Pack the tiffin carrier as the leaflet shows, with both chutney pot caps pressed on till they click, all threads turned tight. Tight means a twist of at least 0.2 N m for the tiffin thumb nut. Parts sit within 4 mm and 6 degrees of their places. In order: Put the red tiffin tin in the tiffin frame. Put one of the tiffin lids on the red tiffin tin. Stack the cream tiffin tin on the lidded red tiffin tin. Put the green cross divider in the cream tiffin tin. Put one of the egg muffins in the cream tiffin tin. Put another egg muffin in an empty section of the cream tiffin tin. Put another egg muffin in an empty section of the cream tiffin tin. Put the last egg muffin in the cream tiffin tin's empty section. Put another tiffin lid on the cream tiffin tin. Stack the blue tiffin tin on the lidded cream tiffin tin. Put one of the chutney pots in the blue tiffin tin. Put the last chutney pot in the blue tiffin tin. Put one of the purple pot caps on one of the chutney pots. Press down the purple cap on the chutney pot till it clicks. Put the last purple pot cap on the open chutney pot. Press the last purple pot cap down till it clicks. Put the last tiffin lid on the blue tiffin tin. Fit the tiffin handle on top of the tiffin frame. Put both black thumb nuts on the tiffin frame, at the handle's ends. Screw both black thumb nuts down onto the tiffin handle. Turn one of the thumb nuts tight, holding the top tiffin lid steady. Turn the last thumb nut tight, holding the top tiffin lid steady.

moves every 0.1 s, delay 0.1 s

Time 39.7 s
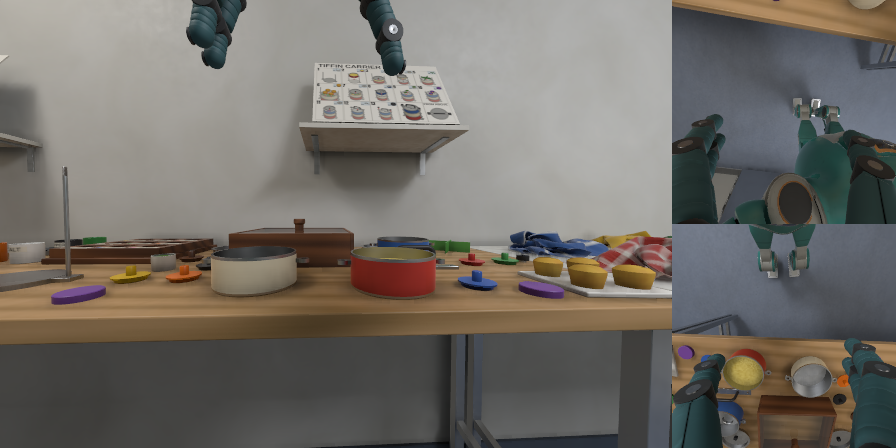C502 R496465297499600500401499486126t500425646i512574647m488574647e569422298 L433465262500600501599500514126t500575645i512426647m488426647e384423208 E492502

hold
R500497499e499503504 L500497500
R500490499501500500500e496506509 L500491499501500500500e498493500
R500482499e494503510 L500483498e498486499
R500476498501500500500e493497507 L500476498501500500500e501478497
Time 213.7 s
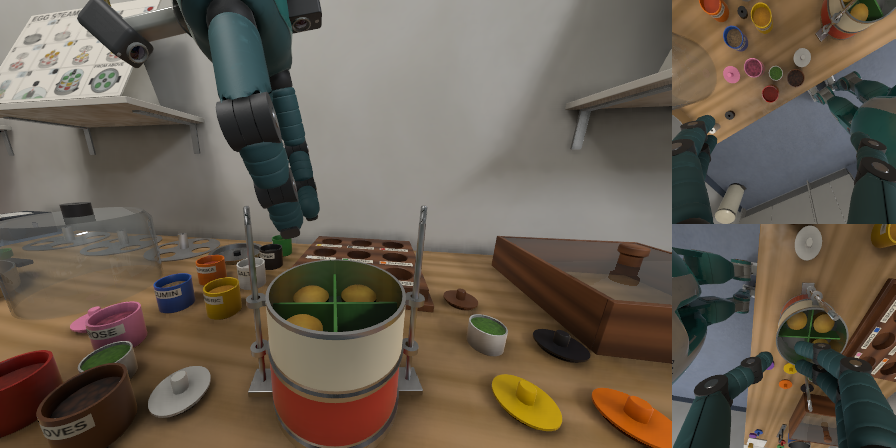C514 R494507288521598496492506600024t500479646i512520646m488520646e555451276 L435487284500600500572500430126t500582642i512419643m488419642e372453253 E509514

R500533500500500500500
R500534499
R500530499
R500523500e499509502
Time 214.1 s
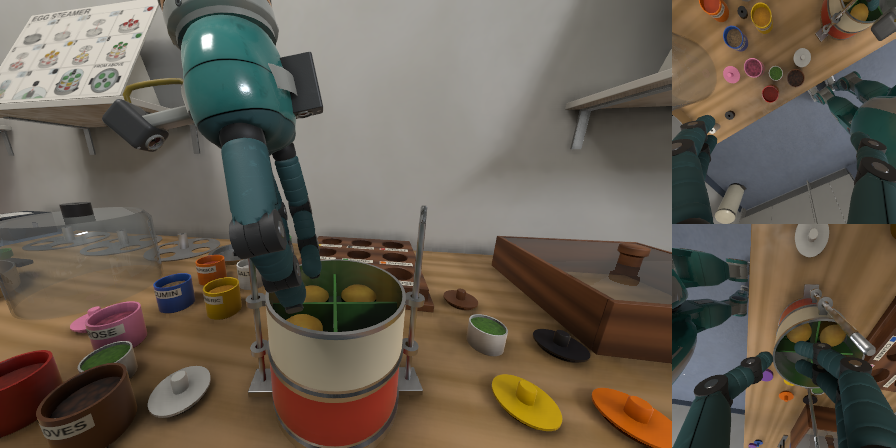C514 R494520288521598496493506600024t500479646i512520646m488520647e555458278 L435487284500600500572500430126t500582642i512419643m488419642e372453253 E509514

R500515500
R500509500
R500506500
R500504500
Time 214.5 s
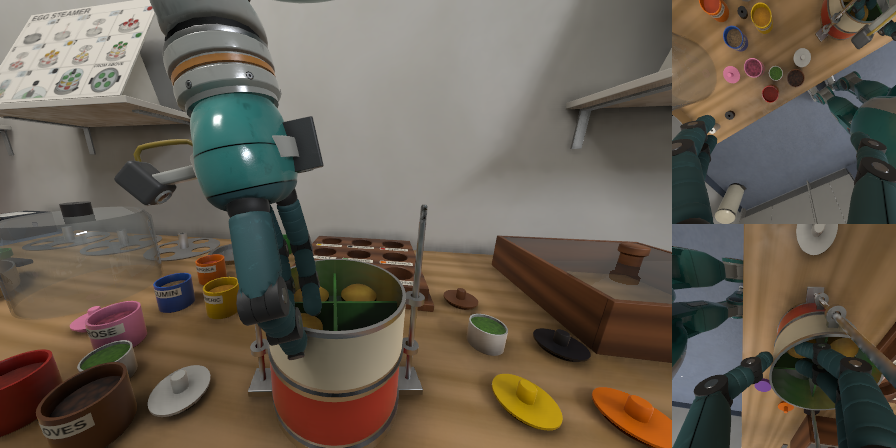C514 R494527288521598496493506600024t500479646i512520646m488520647e555461278 L435486284500600500572500430126t500582642i512419643m488419642e372453253 E509514

R500503500
R501503500
R503502500
R504501500i500502501
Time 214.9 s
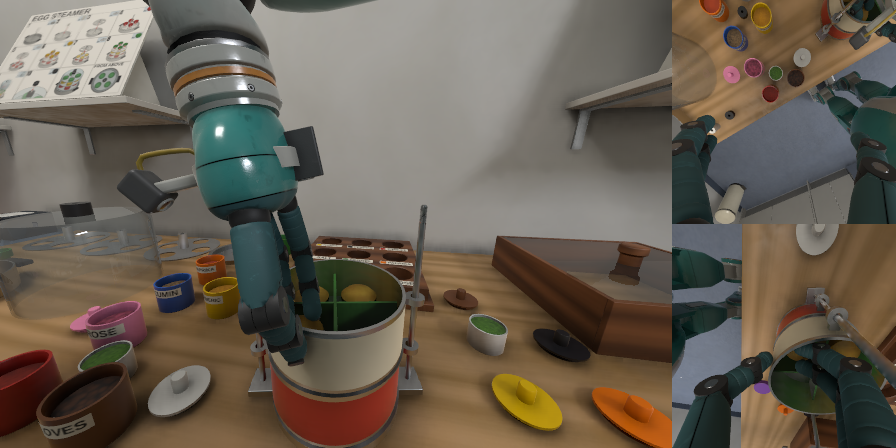C514 R494528288521598496493506600023t500479646i512519646m488520647e555462278 L435486284500600500572500430126t500582642i512419643m488419642e372453253 E509514

R504501501i500502502
hold
R501500501
R501499500t500501499i500503501
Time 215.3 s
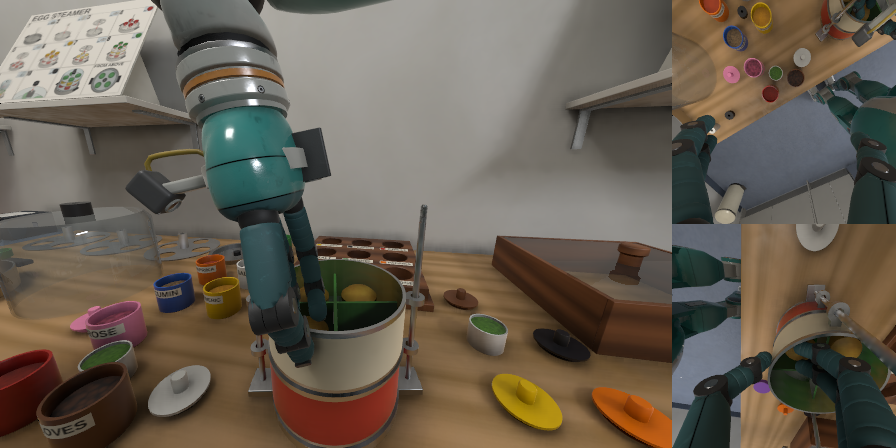C514 R495528288521598496493506600024t500478646i512519646m488520647e556462278 L435486284500600500572500430126t500582642i512419643m488419642e372453253 E509514

R500496500
R500492501
R500487501i500501500
R500479500500500502500i500499499
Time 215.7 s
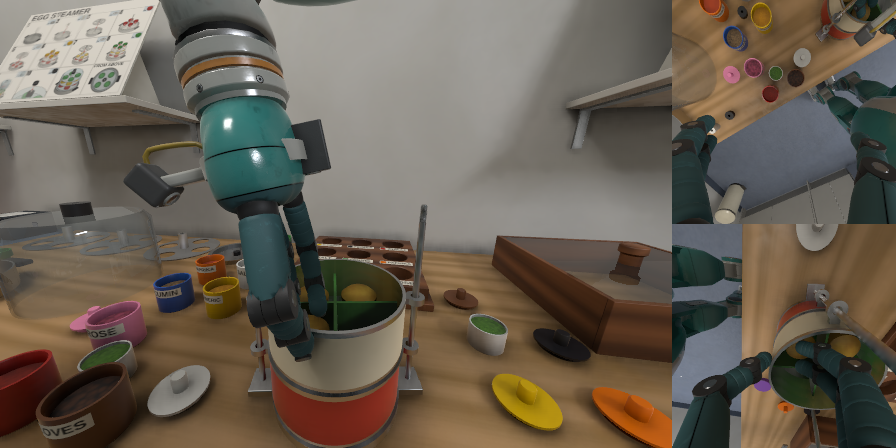C514 R495526288521598496493506600025t500478645i512521647m488520646e556461278 L435486284500600500572500430126t500582642i512419643m488419642e372453253 E509514

R501471500501500505500
R501465500502500508500
R501461500502500510500
R501464500501500510500
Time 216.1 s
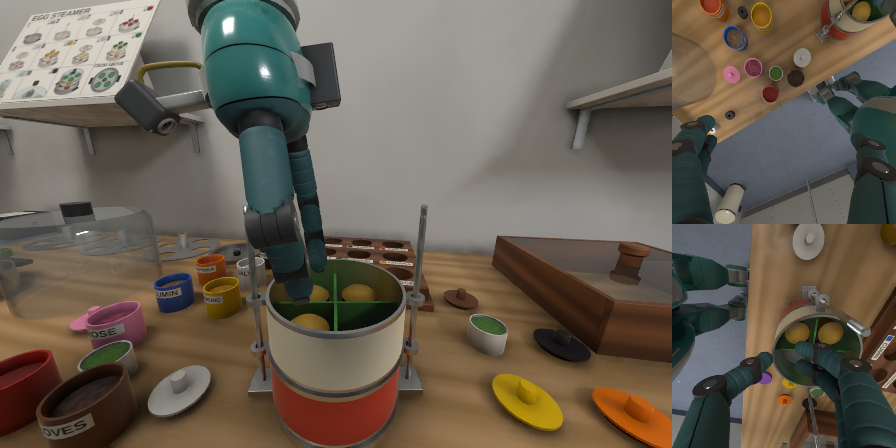C514 R495514288514599498492503600024t500479645i512520646m488520647e561455277 L435486284500600500572500430126t500582642i512419643m488419642e372453253 E509514

R501470500501500508500
R500479500501500505500
R500486500501500503500
R500494500500500502500e504495498
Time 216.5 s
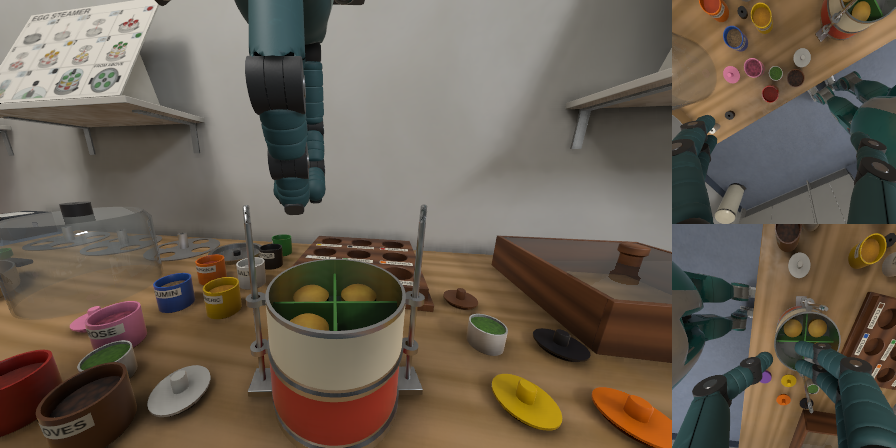C514 R496501288502600500492500600024t500479645i512520646m488520647e568450275 L435486284500600500572500430126t500582642i512419643m488419642e371453253 E509514

hold
R500500500
hold
hold
hold
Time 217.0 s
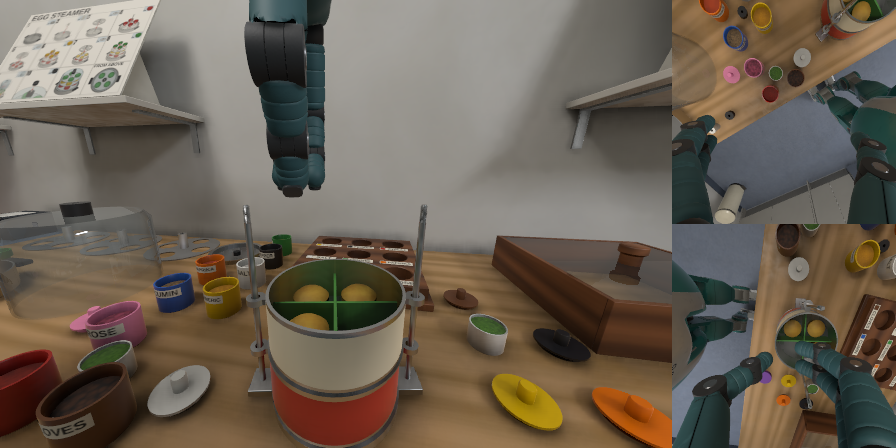C514 R496499288500600500492500600024t500479645i512520646m488520647e569449275 L435486284500600500572500430126t500582642i512419643m488419642e372453253 E509514

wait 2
B500498500
B500496500
B500495500
B499493500
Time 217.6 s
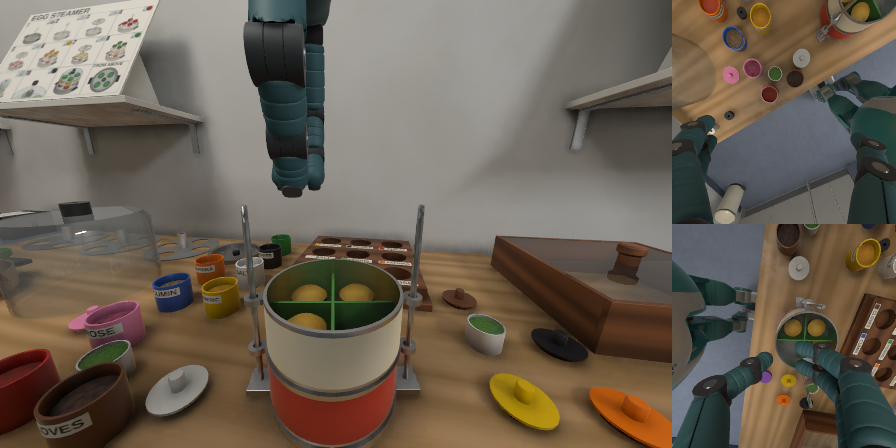C514 R496499288500600500492500600024t500479645i512520646m488520647e568449275 L435486284500600500572500430126t500582642i512419643m488419642e371453253 E509514

B499491500
B499490500
B499488500
B499486500
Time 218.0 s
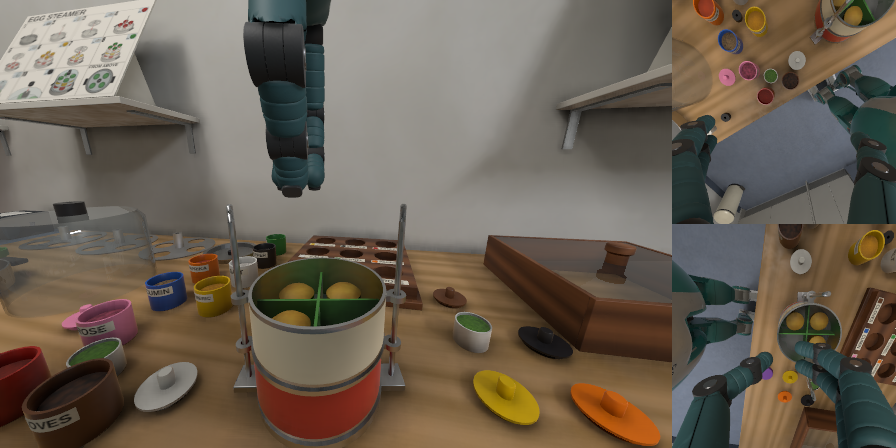C514 R496499288500600500492500600024t500479645i512520646m488520647e568449275 L435486284500600500572500430126t500582642i512419643m488419642e371453254 E509514

B499485500
B499483500
B498482500
B498480500
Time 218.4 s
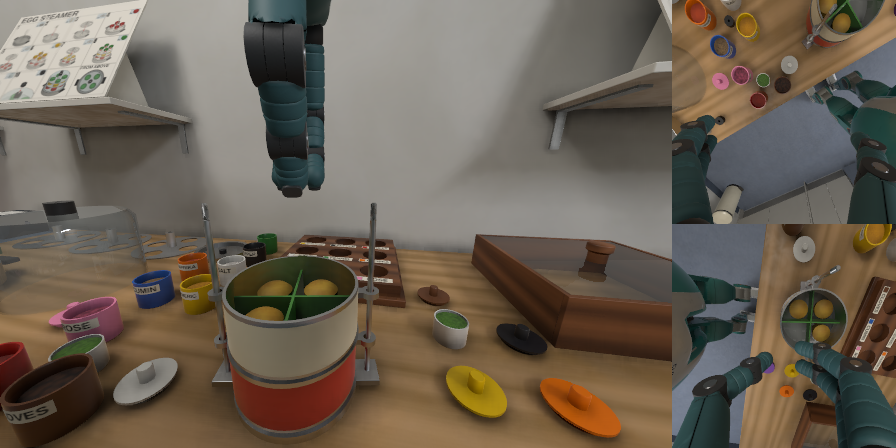C514 R496499288500600500492500600024t500479645i512520646m488520647e568449275 L435486284500600500572500430126t500582642i512419643m488419642e371453254 E509514

B498478500
B498477500
B498476500
B498474500
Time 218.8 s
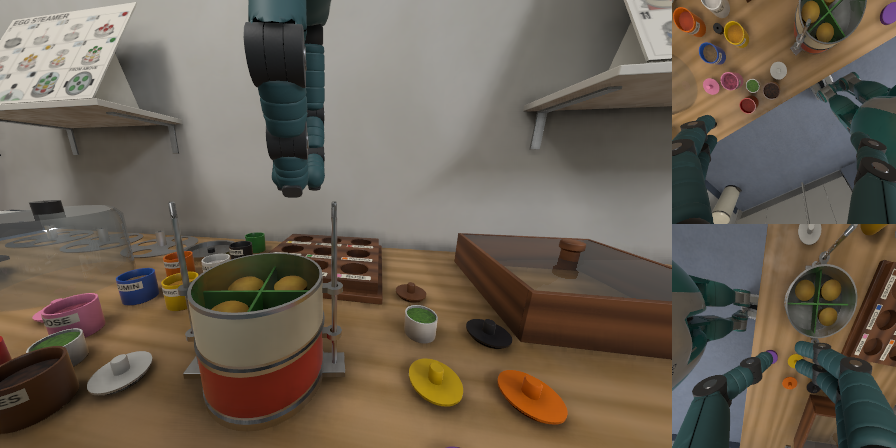C514 R496499288500600500492500600024t500479645i512520646m488520647e567449275 L435486284500600500572500430126t500582642i512419643m488419642e370453254 E509514

B498473500
B498472500
B498470500
B498469500
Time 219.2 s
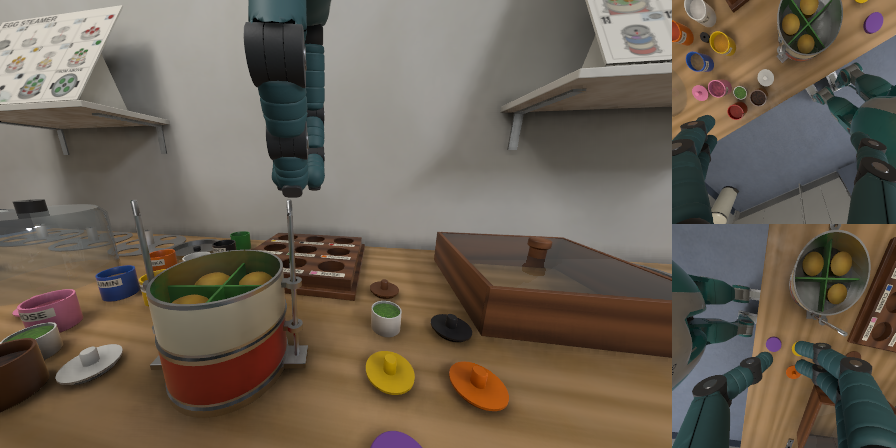C514 R496499288500600500492500600024t500479645i512520646m488520647e567449275 L435486284500600500572500430126t500582642i512419643m488419642e370453254 E509514

B497468500
B497467500
B497466500
B497465500
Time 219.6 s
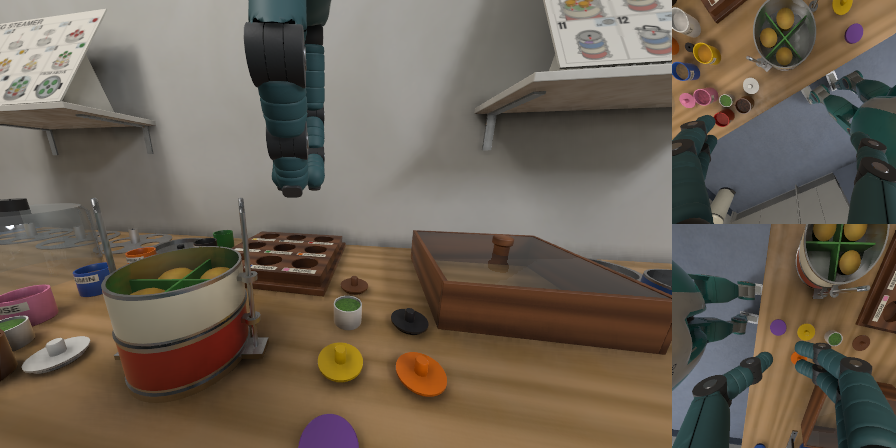C514 R496499288500600500492500600024t500479645i512520646m488520647e567449275 L435486284500600500572500430126t500582642i512419643m488419642e370453254 E509514

B497464500
B497463500
B497463500
B497462500
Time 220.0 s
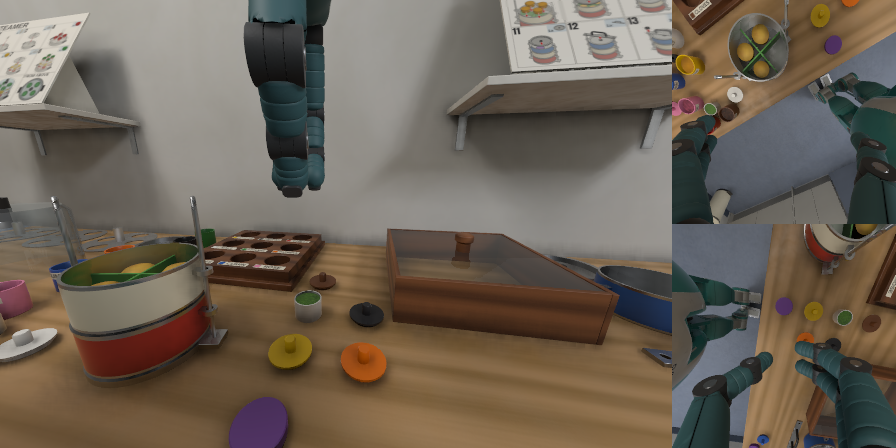C514 R496499288500600500492500600024t500479645i512520646m488520647e567449275 L435486284500600500572500430126t500582642i512419643m488419642e370453254 E509514

B497461500
B497461500
B497461500
B497460500
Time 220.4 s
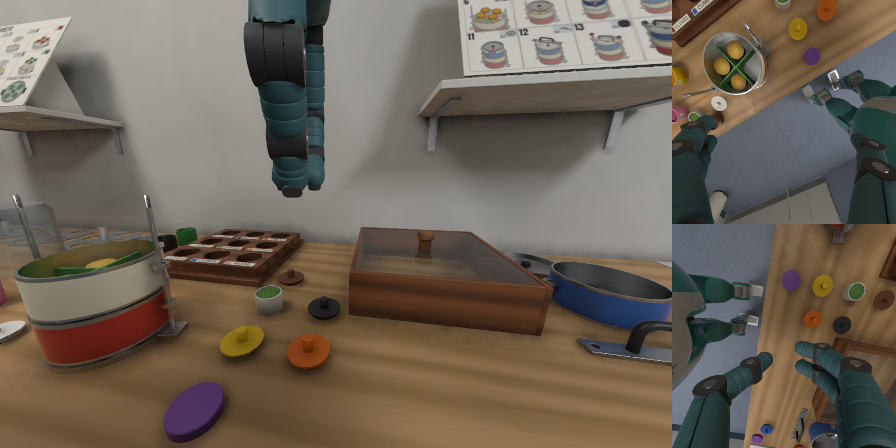C514 R496499288500600500492500600024t500479645i512520646m488520647e566449275 L435486284500600500572500430126t500582642i512419643m488419642e369453254 E509514

B497460500
B497460500
B497460500
B496459500
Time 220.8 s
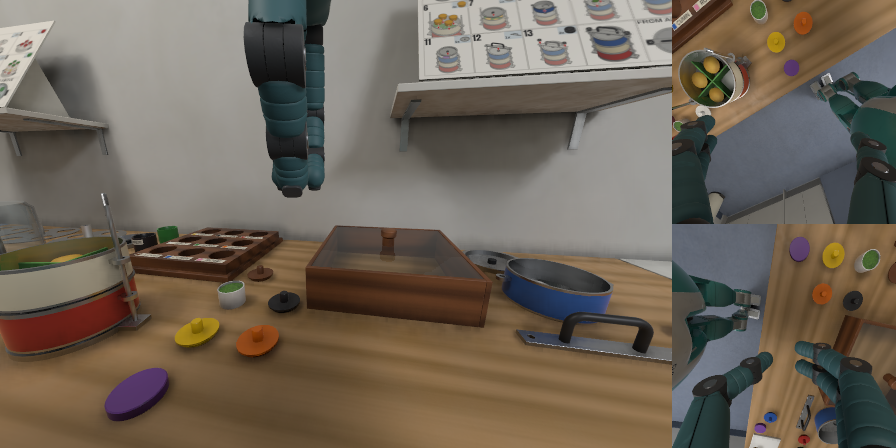C514 R496499288500600500492500600024t500479645i512520646m488520647e566449275 L435486284500600500572500430126t500582642i512419643m488419642e369453254 E509514

B496459500
B497459500
B497460500
B497460500
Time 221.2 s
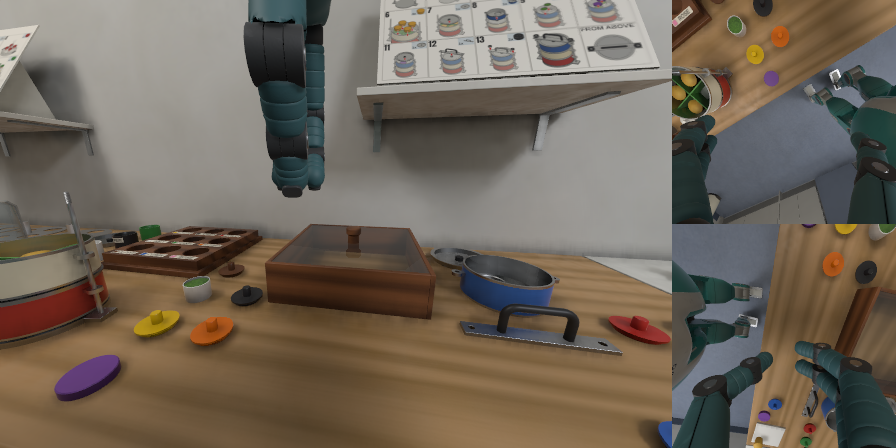C514 R496499288500600500492500600024t500479645i512520646m488520647e566449275 L435486284500600500572500430126t500582642i512419643m488419642e369453254 E509514

B497460500
B497461500
B497461500
B497462500
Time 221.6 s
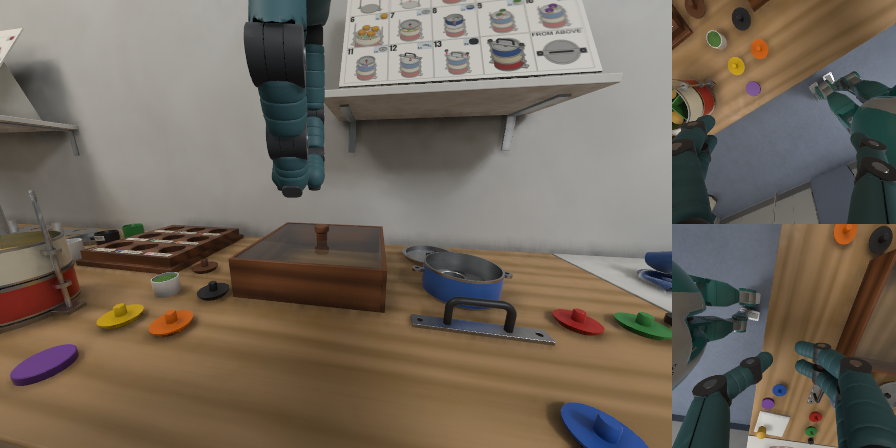C514 R496499288500600500492500600024t500479645i512520646m488520647e566449275 L435486284500600500572500430126t500582642i512419643m488419642e369453254 E509514

B497462500
B497463500
B497464500
B497465500
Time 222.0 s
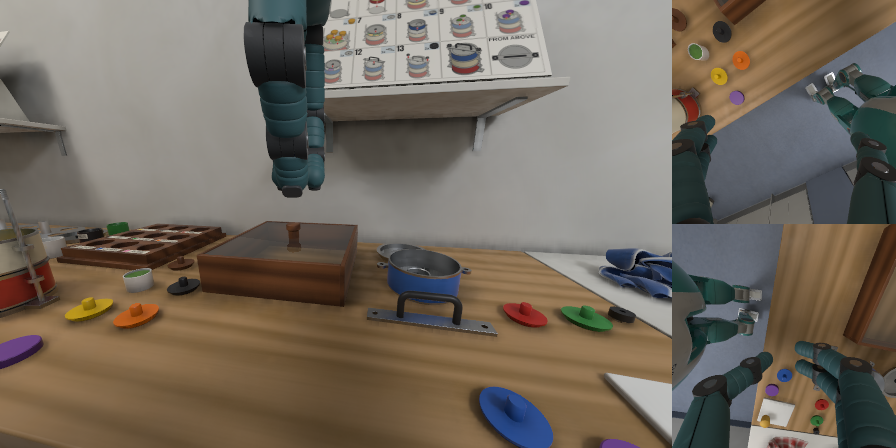C514 R496499288500600500492500600024t500479645i512520646m488520647e567449275 L435486284500600500572500430126t500582642i512419643m488419642e369453254 E509514

B497465500
B497466500
B497467500
B497468500
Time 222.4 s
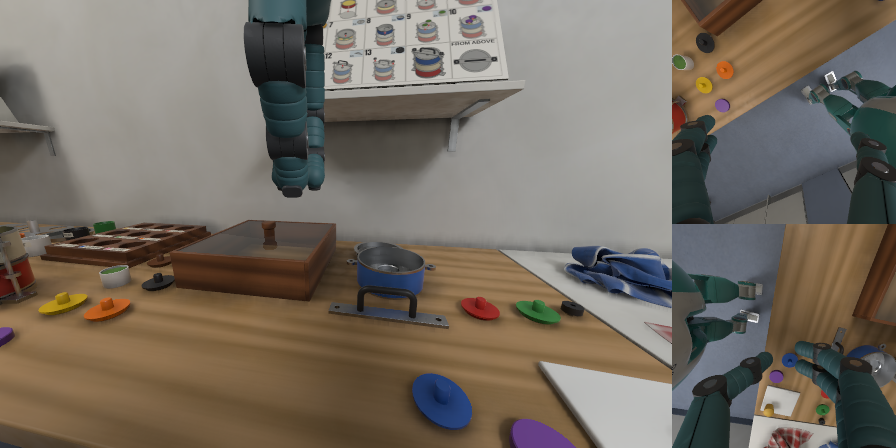C514 R496499288500600500492500600024t500479645i512520646m488520647e567449275 L435486284500600500572500430126t500582642i512419643m488419642e370453254 E509514

B497470500
B498471500
B498472500
B498473500
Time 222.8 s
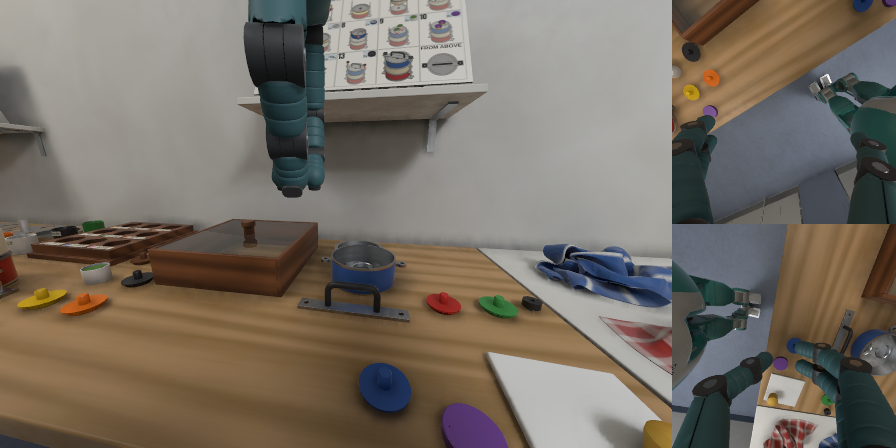C514 R496499288500600500492500600024t500479645i512520646m488520647e567449275 L435486284500600500572500430126t500582642i512419643m488419642e370453254 E509514

B498475500
B498476500
B498477500
B498479500
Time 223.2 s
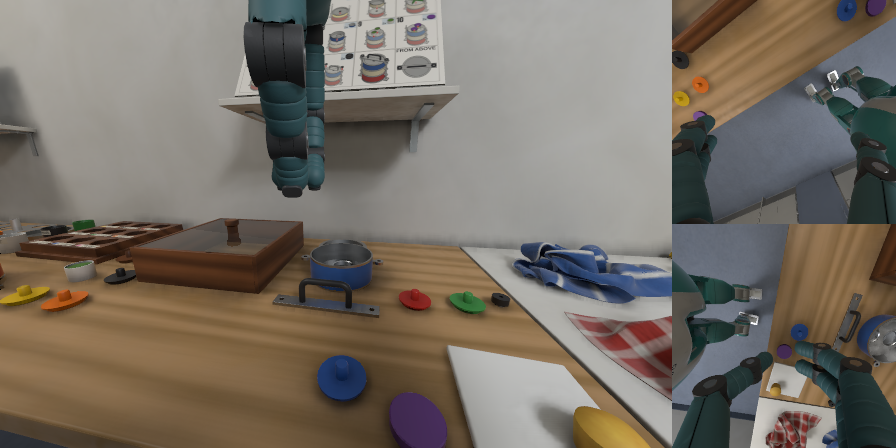C514 R496499288500600500492500600024t500479645i512520646m488520647e567449275 L435486284500600500572500430126t500582642i512419643m488419642e370453254 E509514

B498481500
B499482500
B499483500
B499485500
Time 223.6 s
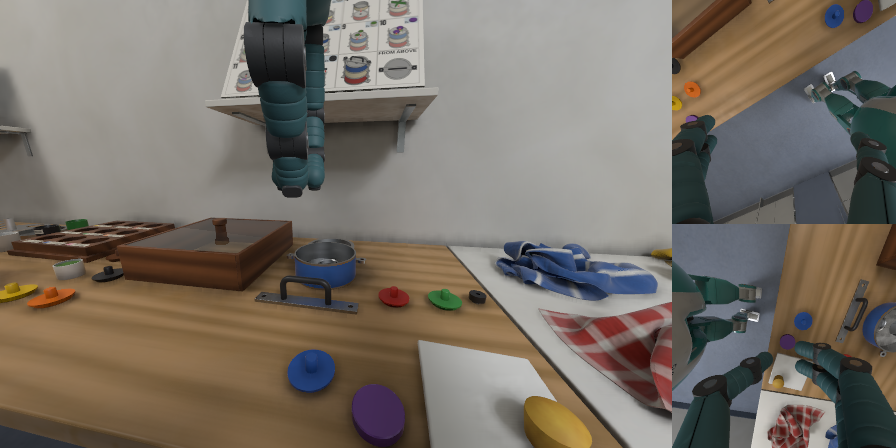C514 R496499288500600500492500600024t500479645i512520646m488520647e568449275 L435486284500600500572500430126t500582642i512419643m488419642e371453254 E509514

B499487500
B499489500
B499490500
B499492500
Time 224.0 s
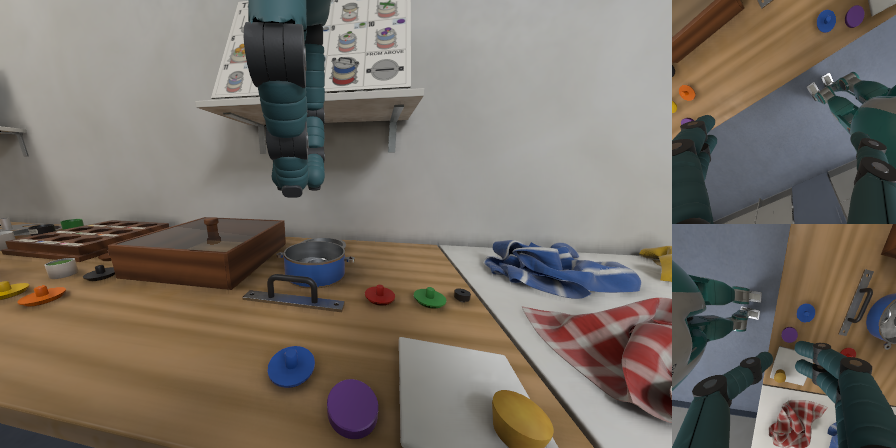C514 R496499288500600500492500600024t500479645i512520646m488520647e568449275 L435486284500600500572500430126t500582642i512419643m488419642e371453254 E509514

B500494500
B500496500
B500497500
hold
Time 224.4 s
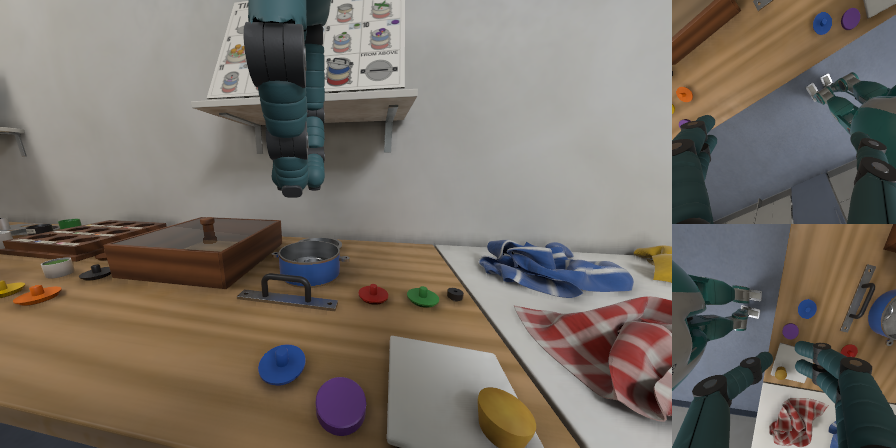C514 R496499288500600500492500600024t500479645i512520646m488520647e568449275 L435486284500600500572500430126t500582642i512419643m488419642e371453253 E509514

hold
hold
hold
R506499498
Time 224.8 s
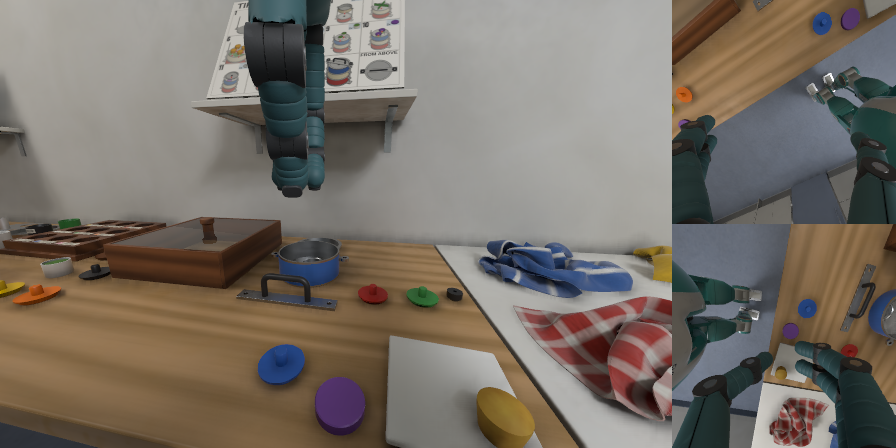C514 R496499288500600500492500600024t500479645i512520646m488520647e569449275 L435486284500600500572500430126t500582642i512419643m488419642e372453253 E509514

R514498495
R524496492
R533495490
R541494487
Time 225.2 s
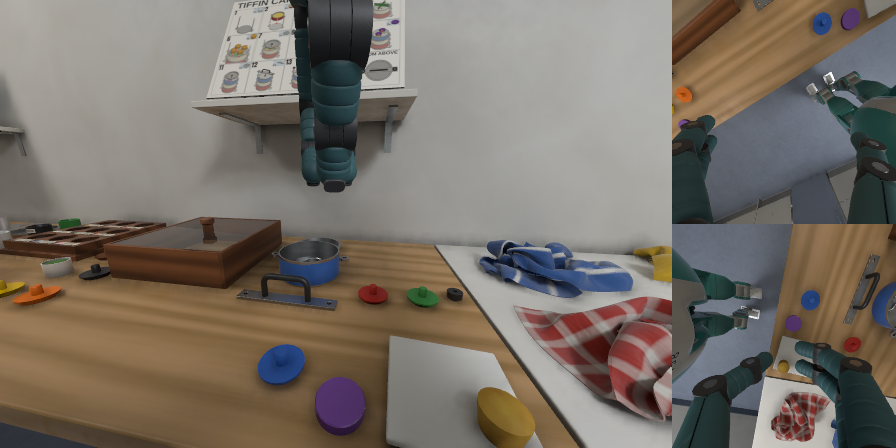C514 R503498286500600500492500600024t500479645i512520646m488520647e575449274 L435486284500600500572500430126t500582642i512419643m488419642e372453253 E509514

R547493485
R550492484
R550492484
R550492484
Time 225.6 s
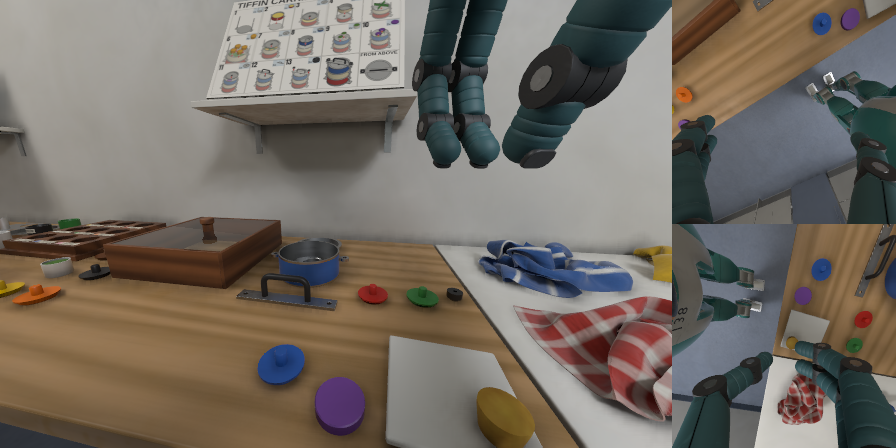C514 R524495279500600501492499600024t500479645i512520646m488520647e594448266 L435486284500600500572500430126t500582642i512419643m488419642e371453253 E509514

R550492484
R550492484e541498461
R550493484e539498456
R550492484
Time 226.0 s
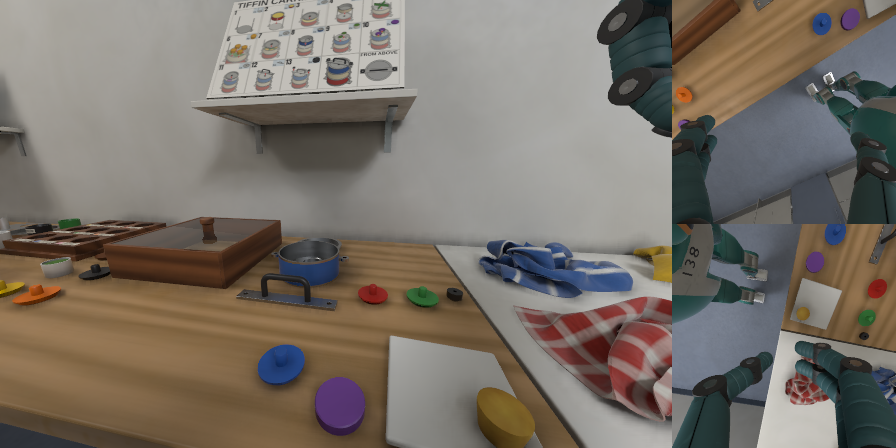C514 R546492272500600501492499600024t500479645i512520646m488520647e613448251 L435486284500600500572500430126t500582642i512419643m488419642e371453253 E509514

R550492484
R550493484499500500500
R548493485
R542493487
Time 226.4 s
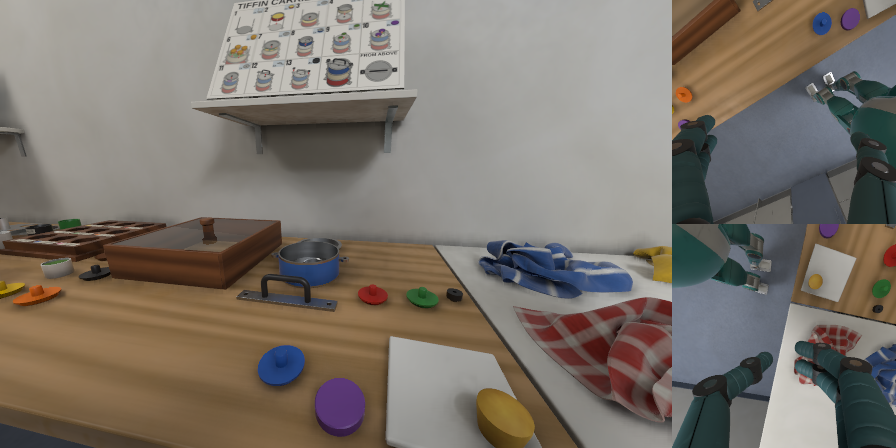C514 R568489265499600501492499600024t500479645i512520646m488520647e628449228 L435487284500600500572500430126t500582642i512419643m488419642e371453253 E509514

R534494489
R524496492
R515498496
R507499498
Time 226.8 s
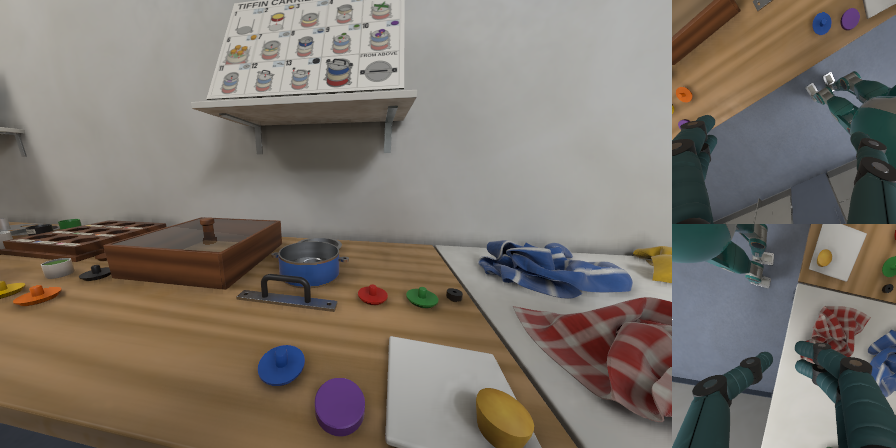C514 R582487261500600500492500600024t500479645i512520646m488520647e633449211 L435487284500600500572500430126t500582642i512419643m488419642e371453253 E509514

hold
R500500500
hold
L501500500t500496502i500503502m500505503
L506503500500499500500t500488504i500511504m500513504
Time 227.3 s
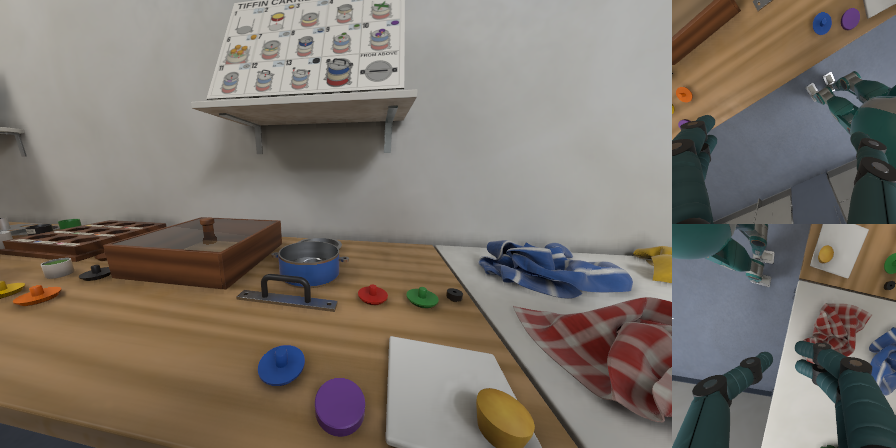C514 R583486260500600500492500600024t500479645i512520646m488520647e633448209 L435487284500600500572500430126t500582642i512420643m488419643e372453253 E509514

L512506501500498500500m500513504
L522511501500496500500i500509502m500510502
L531515502500494499500i500512501m500512501
L538519502500492499500t500498500i500513500m500512500
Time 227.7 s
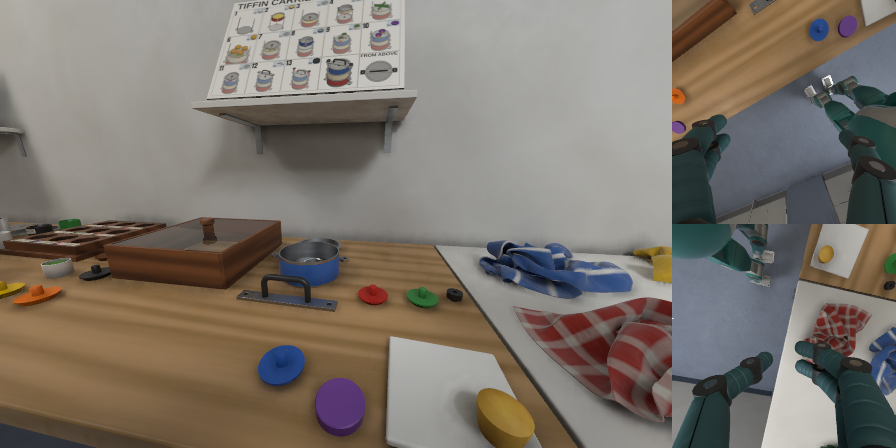C514 R583486260500600500492500600024t500479645i512520646m488520647e633448209 L442490285500600500575500433121t500570646i512431646m488433647e374455259 E509514

L544522502500491499500t500494500i500512500m500511500
L547523502500491499500t500490500i500511500m500511500
L548523502500491499500t500490500i500512500m500511500
L548523502501491499500t500491500i500512500m500511500
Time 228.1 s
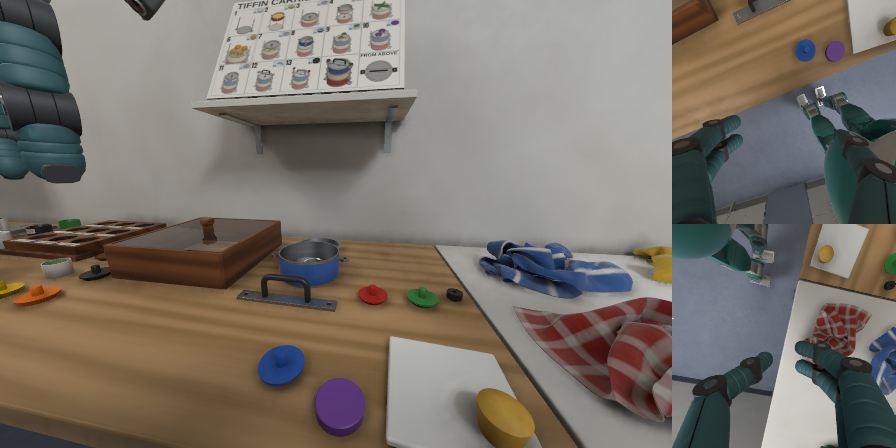C514 R583486260500600500492500600024t500479645i512520646m488520647e633448209 L461500285501600499583499444098t500562646i512447647m488448647e387461276 E509514

L548523502501491499500t500492500i500512500m500511500e541510530
L547523502500491499500t500491500i500512500m500512500e542510526
L547523502500491499500t500491500i500512500m500512500e543512522
L547523502501491499500t500490500i500505500m500505500
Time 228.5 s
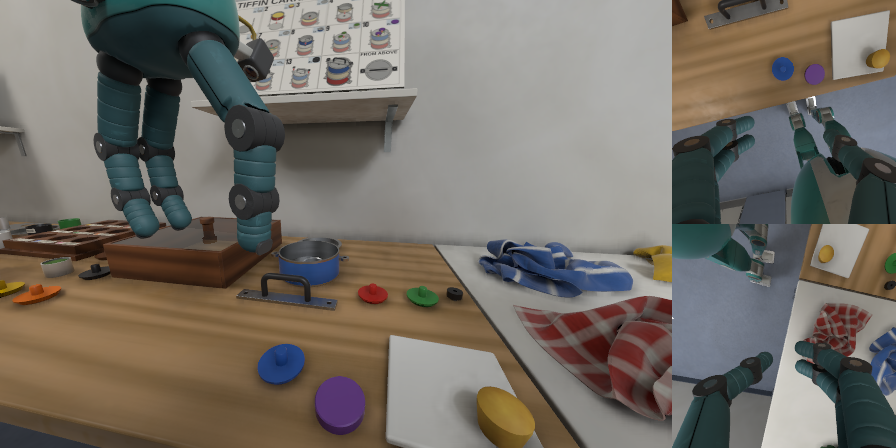C514 R583486260500600500492500600024t500479645i512520646m488520647e633448210 L482509286502600499590498456073t500551646i512462647m488461647e406465290 E509514

L547524502500491499500t500490500i500505500m500505500
L547524502500491498500t500490500m500504500
L547523502500491498500t500489500i500503500
L547523502500491499500t500497499i500504499m500504499
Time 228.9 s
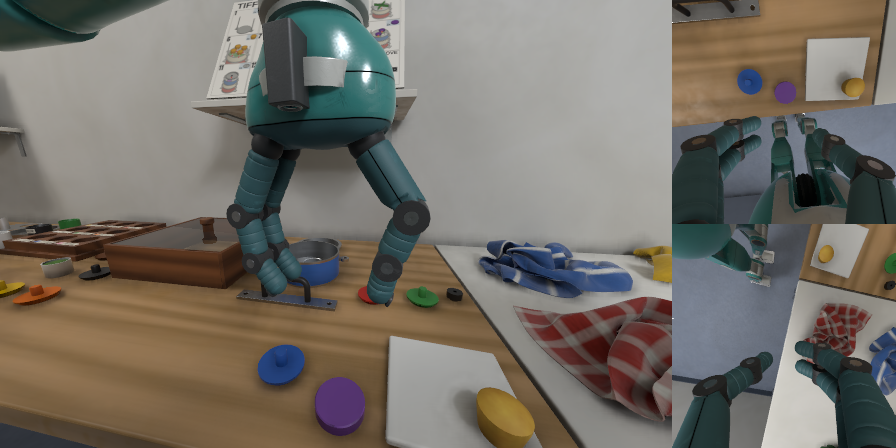C514 R583486260500600500492500600024t500479645i512520646m488520647e633448209 L503520287503600499595496469054t500539646i512468647m488468647e425471297 E509514

L547524502501491499500t500490498i500510498m500509498
L546523502501491498500t500497500i500502500m500502500
L545522502500492498500t500490498i500505499m500505499
L539519502500493499500t500501501i500495501m500495501
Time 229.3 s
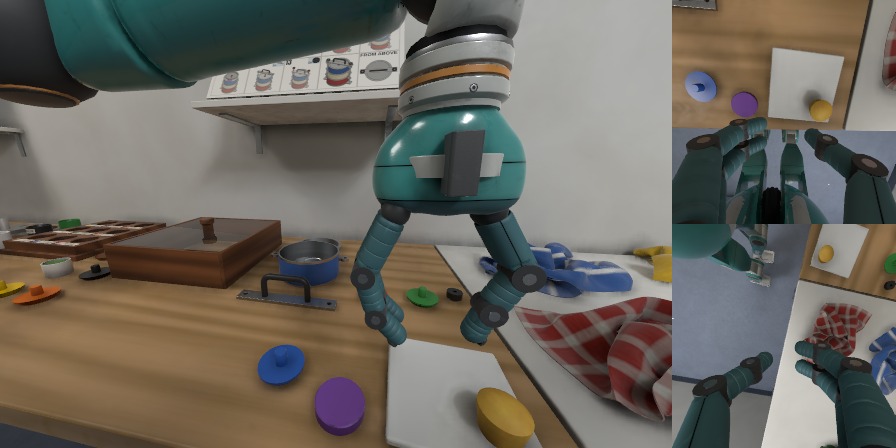C514 R583486260500600500492500600024t500479645i512520646m488520647e633448209 L524530288505600499598495482041t500531645i512473646m488473646e445477298 E509514

L532516501500494499500
L522511501500496499500
L513507501501497499500m500498500
L506503501
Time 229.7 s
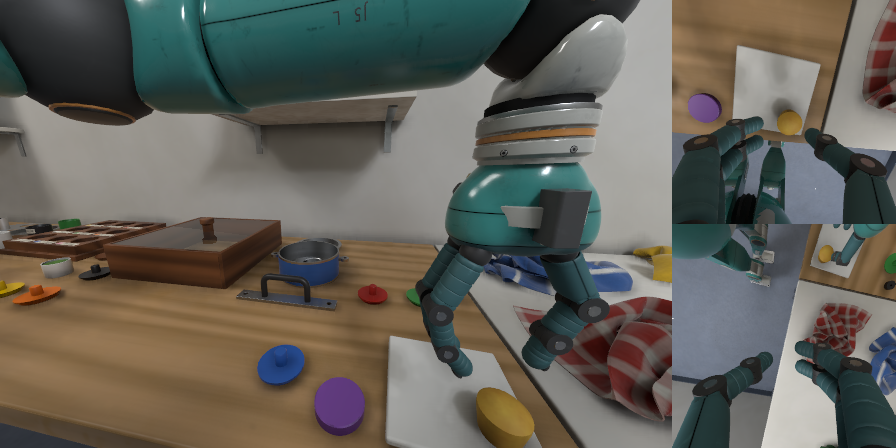C514 R583486260500600500492500600024t500479645i512520646m488520647e633448209 L536536289505600499599495490045t500532646i512470646m488469647e458481296 E509514

L502501500
hold
hold
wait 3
L501504499
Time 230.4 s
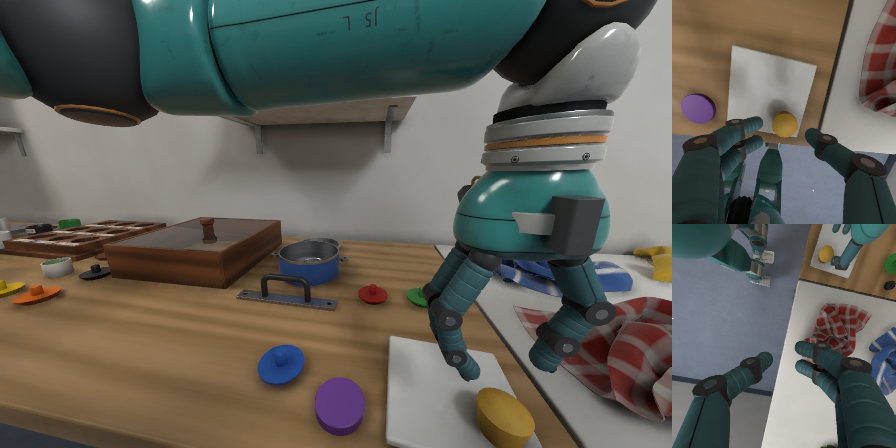C514 R583486260500600500492500600024t500479645i512520646m488520647e633448209 L537537289506600500599494491046t500532646i512469647m488469647e460481296 E509514

L502509498499500500500
L502515498
L502518498
L501517499
